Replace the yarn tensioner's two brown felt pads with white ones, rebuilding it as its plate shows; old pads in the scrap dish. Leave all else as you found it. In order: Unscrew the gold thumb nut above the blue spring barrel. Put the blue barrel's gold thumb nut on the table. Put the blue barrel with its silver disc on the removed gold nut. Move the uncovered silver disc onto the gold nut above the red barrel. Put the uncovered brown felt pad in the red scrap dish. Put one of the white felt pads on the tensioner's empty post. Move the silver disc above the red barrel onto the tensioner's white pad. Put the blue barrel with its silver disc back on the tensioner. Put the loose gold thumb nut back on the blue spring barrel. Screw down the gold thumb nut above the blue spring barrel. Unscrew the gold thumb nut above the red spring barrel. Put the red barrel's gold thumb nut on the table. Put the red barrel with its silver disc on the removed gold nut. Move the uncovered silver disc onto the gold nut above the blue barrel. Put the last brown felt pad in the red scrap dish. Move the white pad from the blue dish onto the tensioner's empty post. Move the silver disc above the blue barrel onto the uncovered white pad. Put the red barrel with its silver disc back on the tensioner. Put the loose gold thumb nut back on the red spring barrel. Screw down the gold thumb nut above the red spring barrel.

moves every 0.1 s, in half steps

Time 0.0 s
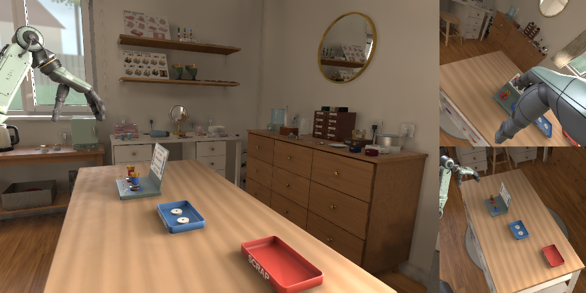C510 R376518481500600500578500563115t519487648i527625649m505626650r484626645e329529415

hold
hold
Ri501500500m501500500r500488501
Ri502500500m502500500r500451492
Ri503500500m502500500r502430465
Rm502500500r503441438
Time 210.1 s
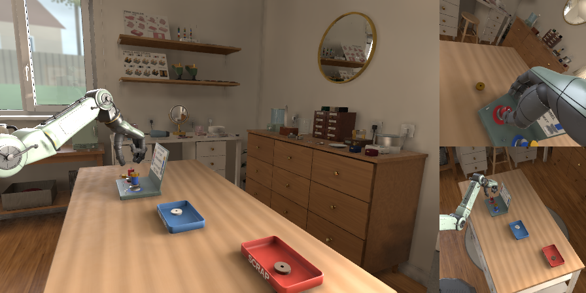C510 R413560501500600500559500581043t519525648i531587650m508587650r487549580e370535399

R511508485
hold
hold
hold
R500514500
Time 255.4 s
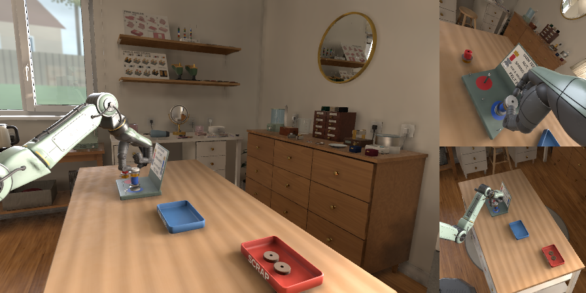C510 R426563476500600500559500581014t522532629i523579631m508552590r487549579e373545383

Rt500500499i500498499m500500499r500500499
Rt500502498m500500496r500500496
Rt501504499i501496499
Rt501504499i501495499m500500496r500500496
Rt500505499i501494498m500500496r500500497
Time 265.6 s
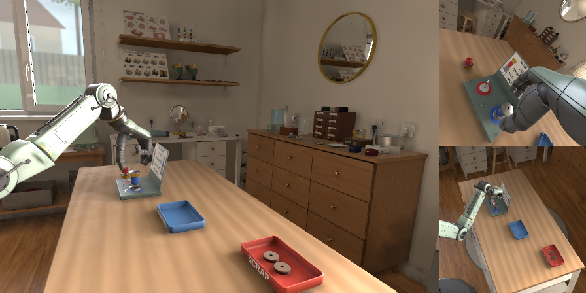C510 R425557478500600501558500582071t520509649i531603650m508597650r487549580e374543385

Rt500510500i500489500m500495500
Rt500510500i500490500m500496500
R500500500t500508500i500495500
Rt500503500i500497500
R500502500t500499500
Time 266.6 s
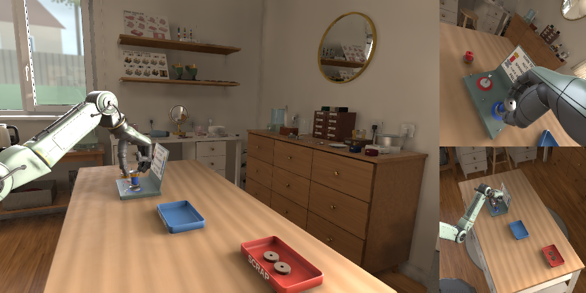C510 R425563476499600500558500582044t520524649i531587650m508588650r487548580e373545383

R500504500
hold
hold
Rt500502500i500498500m500499500
Rt500506500i500495500m500495500
Rt500509500i500495500m500492500
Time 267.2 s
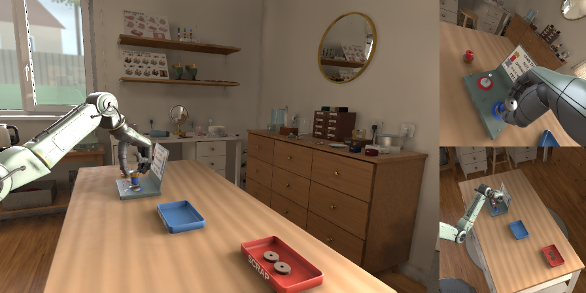C510 R426563476499600500558500582040t520526649i531585650m508586650r487549580e373545383

Rt500505500i500495500m500495500
Rt500505500i500495500m500495500
Rt500501500i500499500m500499500
Rt501519495i499492498m500491497r500500498
Rt504537486i498483494m499484493r500500496
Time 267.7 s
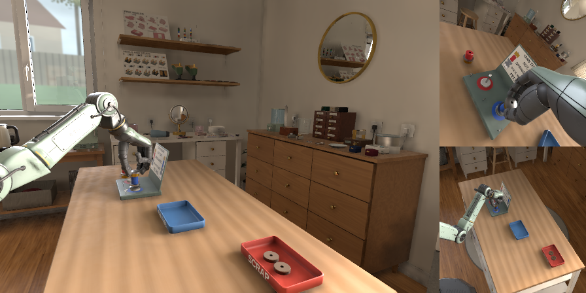C510 R425563476499600500558500582028t520533649i531580650m508580650r487549580e373545383

R500498500t505543481i497479493m499480491
R500496500t504538484i497481493m499481492r500500496
R500490502t504537485i497480494r500500497
R498476506t504534487i498480494m500482493r500500497
R491466517t503531488i498482495m500483494r500501497
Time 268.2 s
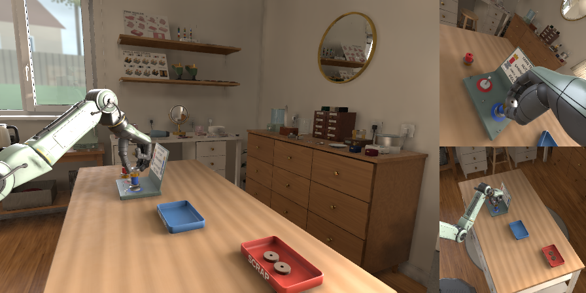C510 R425560477499600500558500582025t520535648i531580650m507579649r487549573e374544384

R480470541t503528490i498485495m500486495r500501497
R470486562t502524492i498487496m500488496r500501497
R466500572t502520494i498489497m500490496r500501497
R468510568t502518495r500501497
R473516556t502517495i498490497
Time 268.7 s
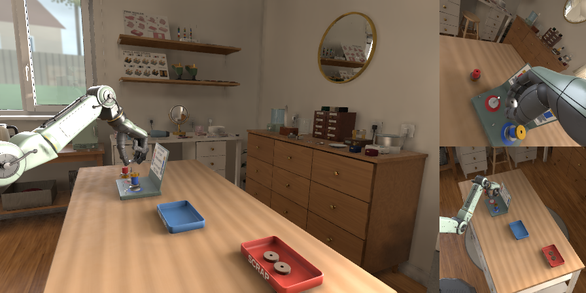C510 R417558494499600499558501582026t520534648i531580650m508579649r487551568e372538395

R477518543t502518495m500491497r500501498
R484522527t502521493i498489497m500490496
R493524514t502524493i498487497m500489496
R498516504t502525492m500488496
Rt503527491i498486496m500487495
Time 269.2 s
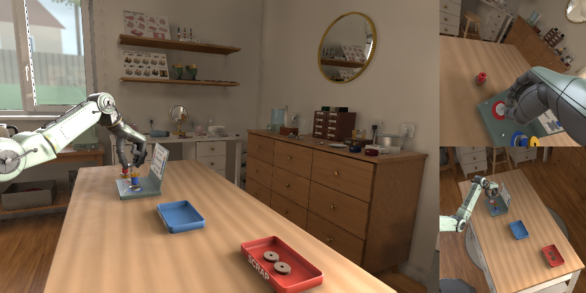C510 R414563499499600500558501582026t520534648i531580650m508579649r487551567e370536397

Rt503526491
Rt502525492m500488496
hold
Rt502524493i498487497
hold
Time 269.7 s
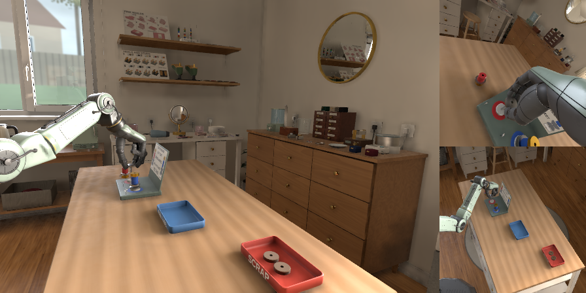C510 R414563499499600500558500582026t519534648i531580650m508579650r487551567e370536397

Rt503522493i498488496m500489495
Rt503520494i498489496m500490496
R500502498t502519495i498490497m500491497
R500504496500502498500t502521494m500491497
R500504498t502524493i498488497m500489496
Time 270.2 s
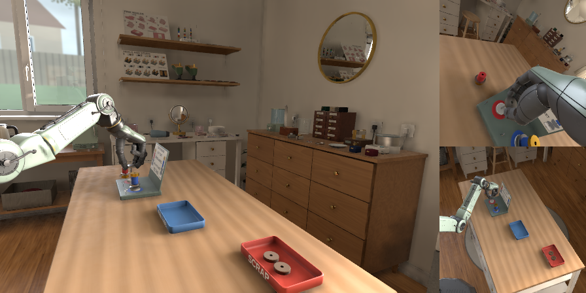C510 R414564499500600500558500581026t520534649i531580650m508579650r487551567e370537397

R498504500
R500506500
R500506498t502523493
hold
Rt502522493m499490496
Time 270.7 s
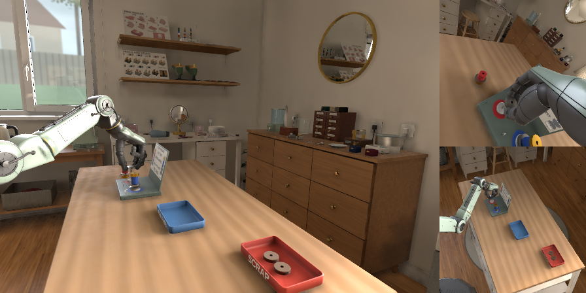C510 R414565499500600500559500581026t520534649i531580650m508579650r487551567e370537396

hold
hold
hold
R500504500t502518495i499490497m500492497
R500510500t501515496i499492498m501493498
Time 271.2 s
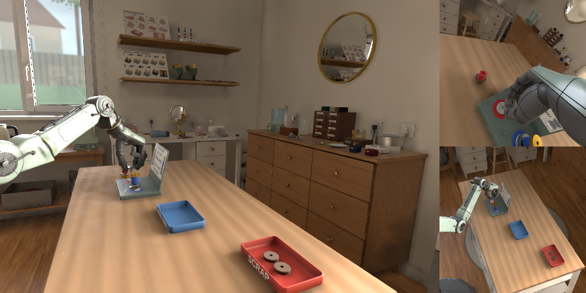C510 R414566499500600500559500581026t520534649i531580650m507579649r487551567e370537396

R500512500t501512497i499493498m501494498
R500512500t501511497i499494498m500495498
R500516500t501510498i499494499
R500522498t501509498i499495499m500496499
R500526498
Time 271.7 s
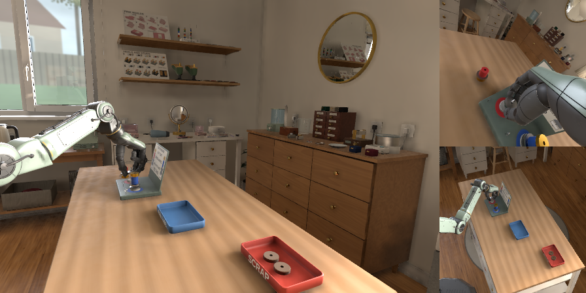C510 R414570499500600500559500581027t520533649i531580650m508579649r487551567e369538395

R500528500t501509498
R500526500t501508498
R500522500i499496499
R500512500
R500504500
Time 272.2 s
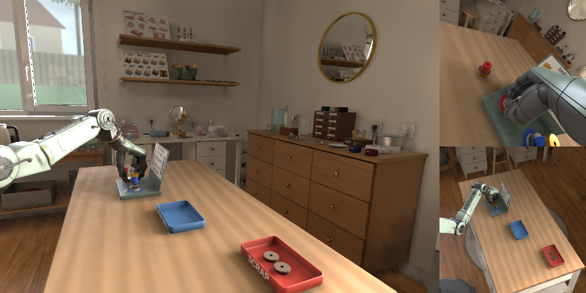C510 R414577499500600500559500581028t520533649i531580650m508579650r487551567e369539394

hold
Rt500507499m500497499
Rt500506499i499497499
Rt500502500i500499500m500499500
Rt500499500i500501500m500501500
hold
Rt500499500i500501500m500501500
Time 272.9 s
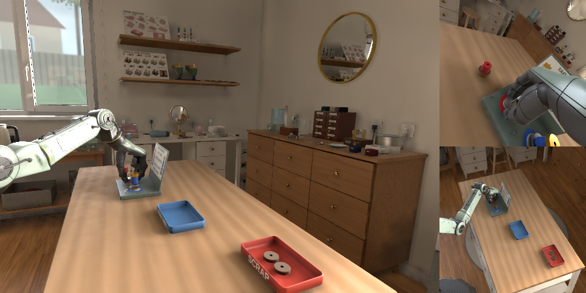C510 R414577499500600500559500581030t520532649i531581650m508581650r487551567e369539394

Rt500499500i500501500m500501500
Rt500496500i500503500m500503500
Rt500492500i500507500m500507500r500499504
Rt500491500i500505500r500498506
Rt500493500m500503500r500499506
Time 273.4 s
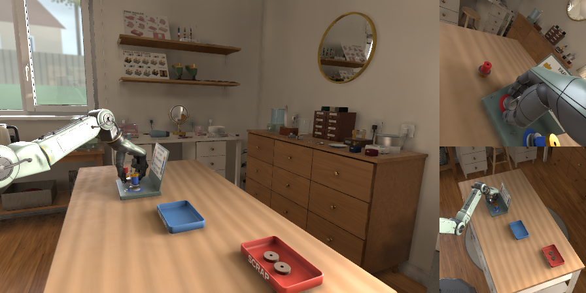C510 R414577499500600500559500581043t520525649i531588650m508587650r487550570e369539394

Rt500496500r500499507
Rt499500500r500499506
R500496498t500502500r500499505
R500480500t500503500
R500460500
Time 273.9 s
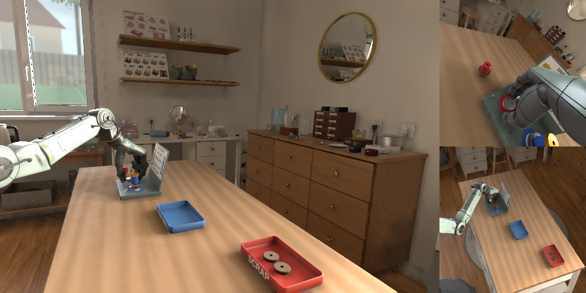C510 R414575499500600500559500581045t519524649i531588650m508587650r487549579e369539394

R500436500r500500501
R498422502
R491434514
R484462529
R475488543498502500500
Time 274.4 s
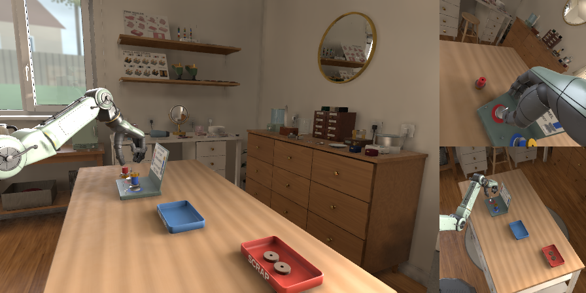C510 R412559502500600500559499581044t520525649i531588650m508587650r487549580e370534400

R469506554
R462516566500502500500
R458518572502504500500
R460520566
R469520552502502500500
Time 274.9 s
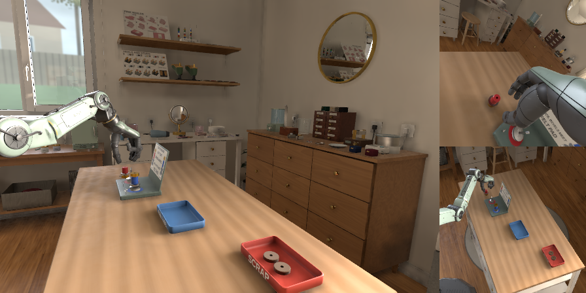C510 R402563519500600499561501580044t520525649i531588650m508587650r487549580e366524411

R480524537
R487528523
R493520510
hold
hold
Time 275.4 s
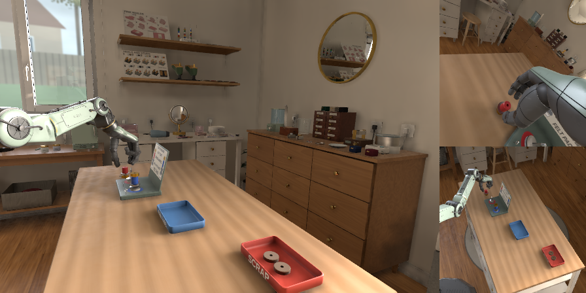C510 R399568525500600500561500579044t520525649i531588650m508587650r487549580e364520415

hold
R502510500
R502524500
R502538500
R500546500
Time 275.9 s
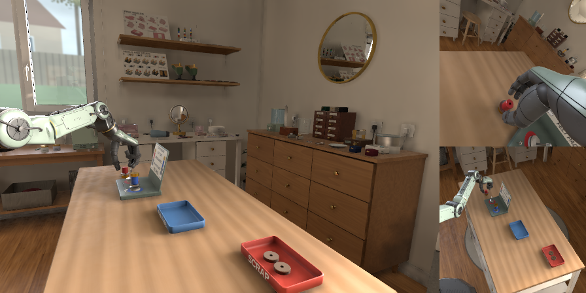C510 R399573525500600500561500579044t520525649i531588650m508587650r487549580e364521415

R500540500
R500526500
R500512500
hold
hold
hold
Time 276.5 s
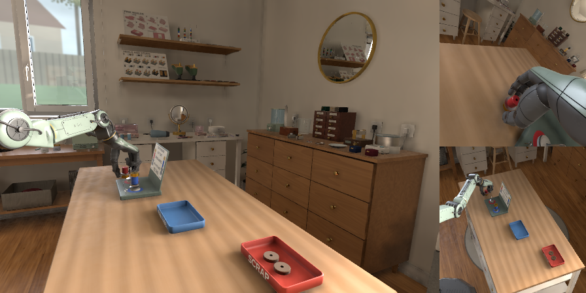C510 R399579525500600500561500579044t520525649i531588650m508587650r487549580e364521414

Rt500504500i500496500m500496500
Rt500507500i500494500m500494500
Rt500505500i500494500m500494500
Rt500504500i500494500m500494500
Rt500504499i500497499m500497499
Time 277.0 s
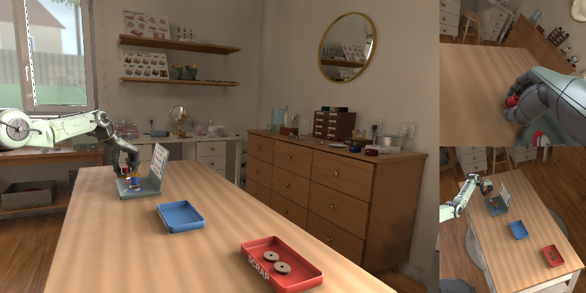C510 R399579525500600500561500579031t520530649i531581650m508580650r487549580e364521414

Rt501521494i499490497m500490496r500500498
Rt504538486i497482494m499483492r500500496
Rt506547479i497476492m499478490
Rt506545480m499478490r500500496
Rt506543480i497475491r500500497
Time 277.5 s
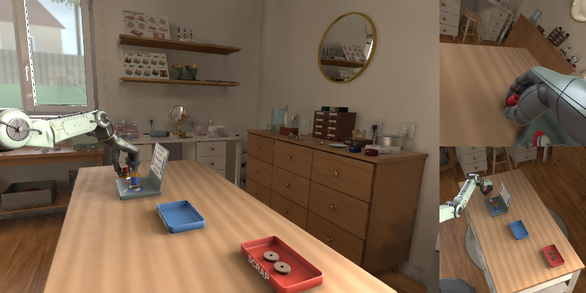C510 R399579525500600500561500579024t520535648i532579650m508578649r487549575e364521414

Rt505539483i496478492m499480491r500500497
Rt504533487i496482494m499484493r500501497
Rt503527490i496484495m500486495r500501497
Rt503521494i497487497m500489497r500501497
R500496500t502519495i497489497m500491497r500501497
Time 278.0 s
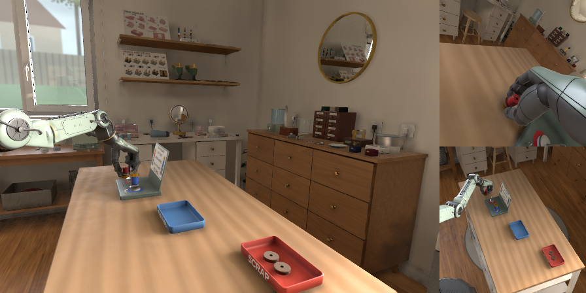C510 R399579525500600500561500579026t520534648i532580650m508578650r487550570e364521414

R502484496t502517495r500501497
R504470492t502516496i498490497m500492497r500501498
R509464484t502516496m500493498r500501499
R516464471t502520494i498488497m500491497
R525464457498498500500t502523493m500490496
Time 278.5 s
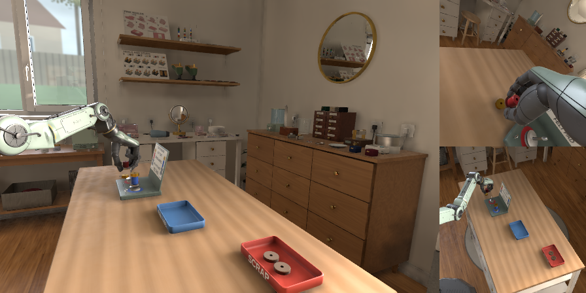C510 R402571520500600500561500579026t520533648i531579650m508578650r487551568e365524411

R533462446
R538460436500498500500i498487496
R540460430500498500500
R536464436
R533474446498498502500
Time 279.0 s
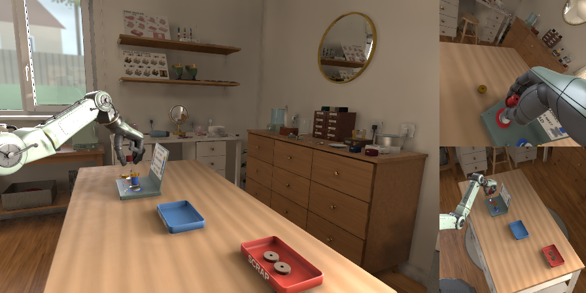C510 R412561503500600501560499580026t520533648i531579650m508578649r487551568e369534401

R524492461t503524492i498487496
R513512479498498500500
R504516492
R500510498
Rt502524492i498486496m500489496
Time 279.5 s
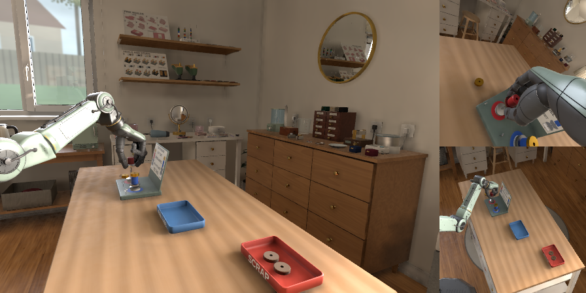C510 R414563499500600500558500581026t520534648i531579650m508578649r487551568e370536397

Rt502525492
hold
hold
R500500498
R500502496t503523493m500490496
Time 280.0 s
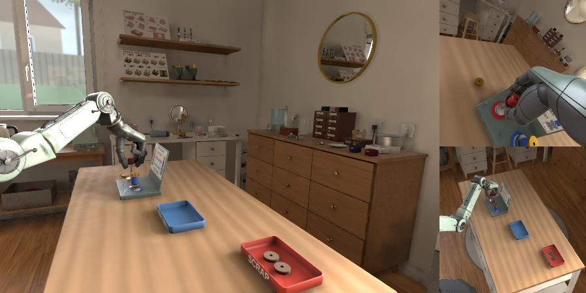C510 R414563499500600500559500581025t520534648i531579650m508578649r487551568e370536397

R500504496
R500506498
R500506500
R500504500
hold
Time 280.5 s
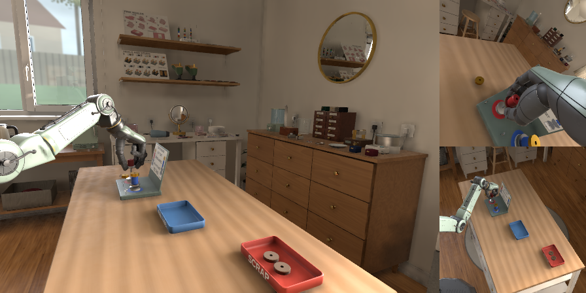C510 R414565499500600500559500581026t520534648i531579650m508578649r487551568e370537397

hold
hold
R500500500
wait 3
R500504500t502518495i498489497m500493497
R500510500t501514496i498491497m500494498
R500512498t501512497i498492498m500495498
R500512498t501510498i498493498m501496499
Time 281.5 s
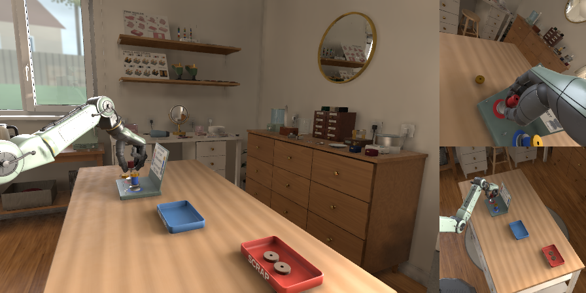C510 R414567499500600500559500581026t520533648i531579650m508578649r487551568e370537396

R500518500t501509498m501497499
R500528500t501509498i499494498
R500532500t501509498i499495499m500498499
R500528498t501508498
R500516498
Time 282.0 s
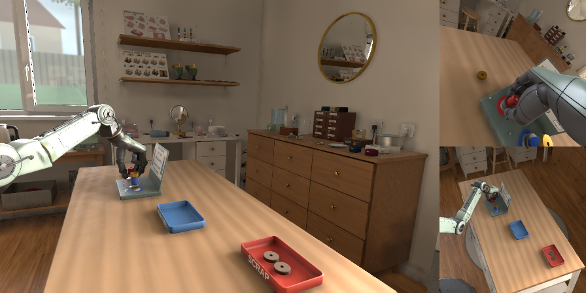C510 R415574499500600500559500581027t520533648i531580650m508579650r487551568e369539395

Rt501507499
hold
hold
Rt500504499i499497499m500499500
Rt500500499i500501500m500500501
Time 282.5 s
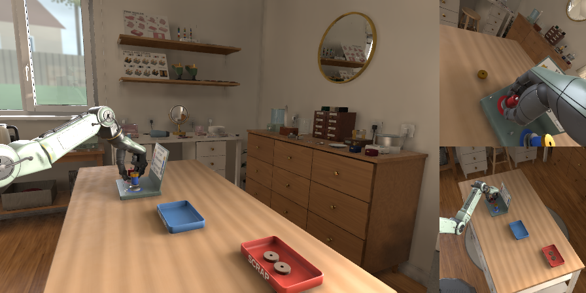C510 R415574499500600500559500581028t520532649i531580650m508579650r487551568e369539394

Rm500501500
Rt500499500i500501500
Ri500501500m500501499
Rt500499500i500501500m500502500
Rt500496500i500504500m500505500
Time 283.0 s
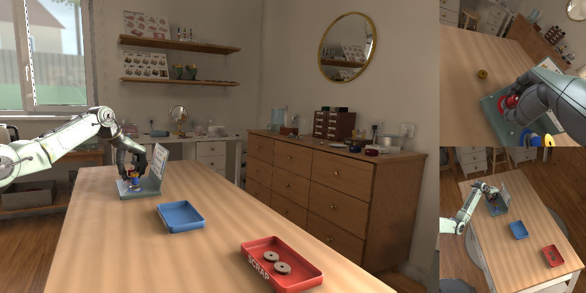C510 R415574498500600500559500581032t520530648i531582650m508581650r487551568e369539394

Rm500504500
Rt500498500m500503500r500499503
Rt500499500r500498507
R500490500m500501500r500497508
R500470500r500498508
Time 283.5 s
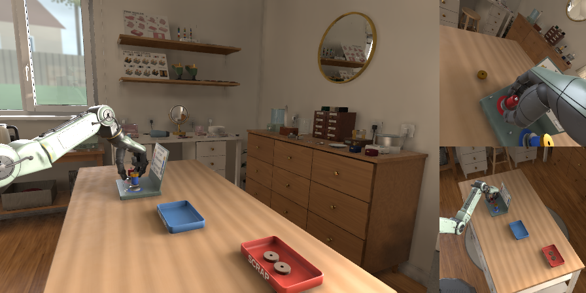C510 R415573498500600500559500581039t520527648i531586650m508585650r487549575e369539394

R500448500
R498430500r500500503
R493440510
R484468529500496500500r500500501
R473500545500494500500
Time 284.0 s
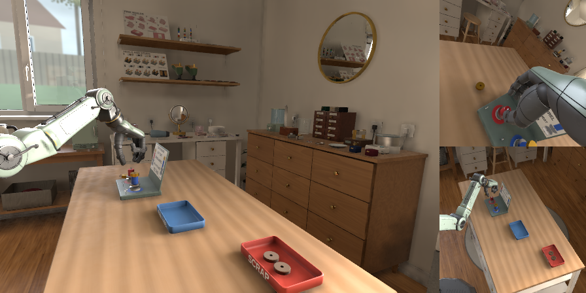C510 R412560503500600500557500582039t520527648i531586650m508586650r487548579e370535400

R469520554500492500500
R464532562500492500500
R460536568500492500500
R462536564502492500500
R469532554502492500500
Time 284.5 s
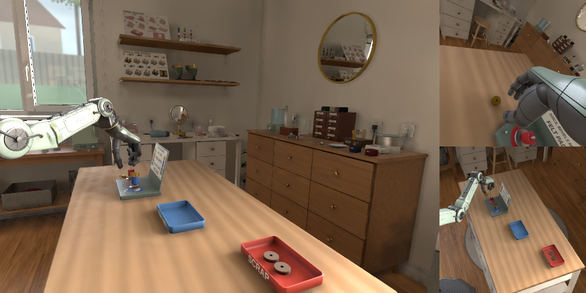C510 R403568518500600499551501586039t520527648i531586650m508586650r487548580e367526409

R476532541502494500500
R484534525502496500500
R493528514
R498514504
R498502500
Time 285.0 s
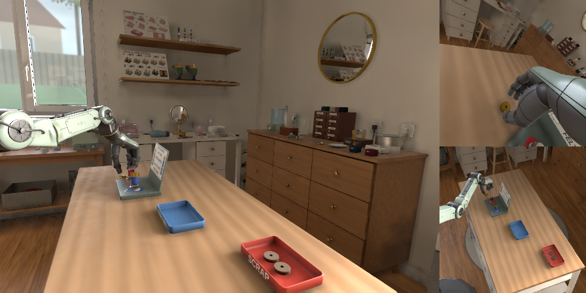C510 R399575525500600499548501588039t520527648i531586650m508586650r487548580e366521413

hold
hold
R500512498
R500524496
R500528496
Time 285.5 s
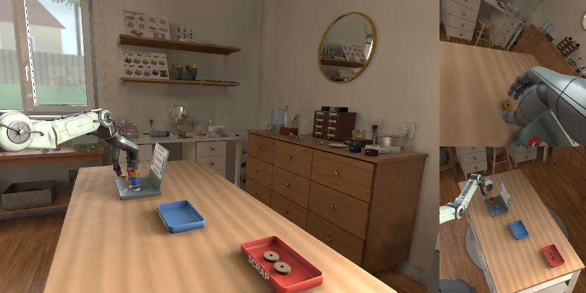C510 R399578524500600500548500588039t520527648i531586650m508586650r487548580e366522413

R500524498
R500514500
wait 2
Rt500501500i500498500m500499500
Rt500504500i500494500m500495500
Rt500507500i500491500m500492500
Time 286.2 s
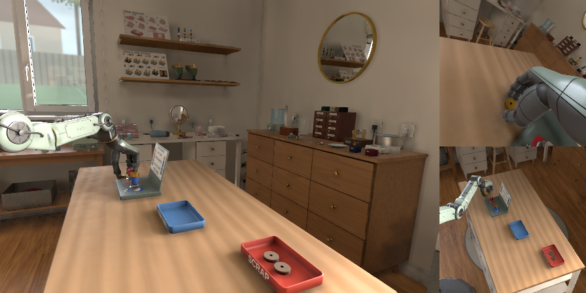C510 R399581524500600500548500588034t520529648i531582650m508583650r487548580e366523413

Rt500510500i500490500m500490500
Rt500510500i500494500m500495500
Rt500501501m500495500
Rt500500499m500499499
Rt501504498i499495498m500497498r500501498
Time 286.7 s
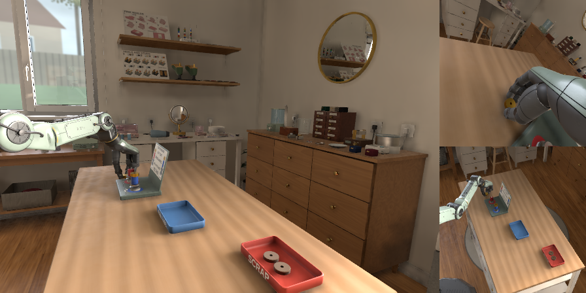C510 R399581524500600500548500588023t519533649i531576650m508576650r487548579e366522413

Rt501509497i499495498m500497498r500500496
hold
Rm500497499r500500497
Ri499495499r500500497
Rr500500497
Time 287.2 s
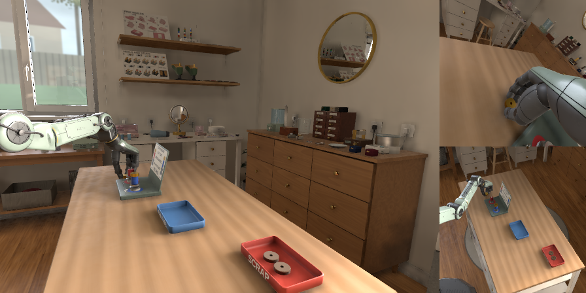C510 R399581524500600500548500588022t519535648i531575650m508576649r487549574e366523413

Rr500501497
R502496500r500501497
R502490500
R500474500r500501497
R500456496
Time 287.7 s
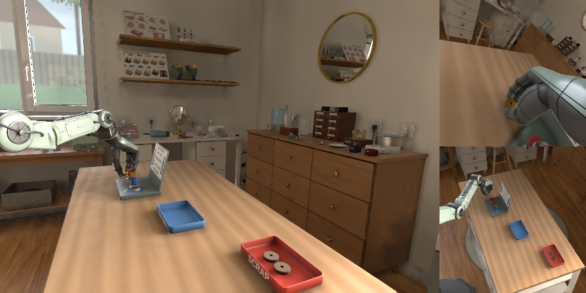C510 R399579524500600500548500588022t519535648i531575650m508576649r487550570e366522413

R507438486500496500500
R518430471500494500500r500501498
R531436452500490500500
R540452436500488502500
R542466428500486502500
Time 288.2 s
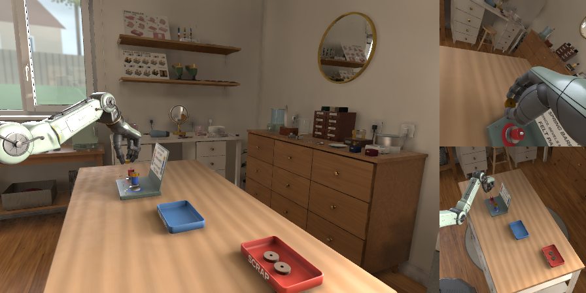C510 R406561513500600501541499591022t519535648i531575650m508576649r487551567e370528406

R542476428498486500500
R540486436498488500500
R531496448498490502500
R520510467498492502500
R509518486
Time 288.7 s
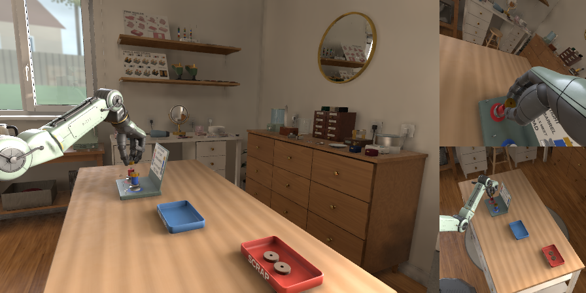C510 R414560499500600501532500595022t519535648i531575650m508576649r487551567e375535397

R502514496
hold
hold
hold
hold
R500502500
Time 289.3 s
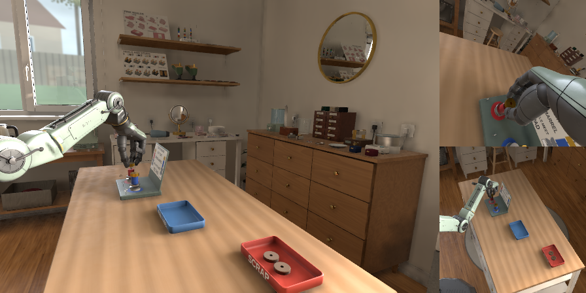C510 R414561499500600500532500595022t519535648i531575650m508576649r487551567e375535396

hold
R500504500
R500506500500500498500
R500506500
R500504500500504500500
